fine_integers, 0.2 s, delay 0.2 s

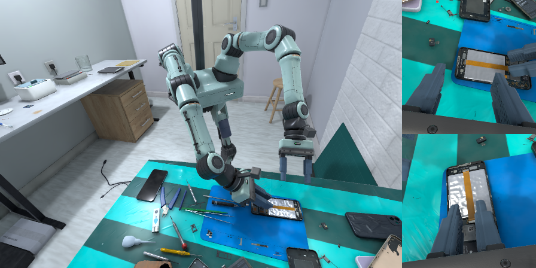R 650 -109 38, 41 65 -64, 83 -56 -4, 20. L 647 -1 84, 62 -45 -65, -58 -81 1, 60. Camera 908 -397 570, -76 27 -58, 39 92 -9
64981,-10920,3792,-22331,-11505,-10115,2000,64657,-103,8385,25090,-7987,11600,6020

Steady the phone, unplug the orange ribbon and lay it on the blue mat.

65156,-10683,3301,-22332,-11510,-10121,2000,64660,-121,8382,25090,-8011,11576,6020
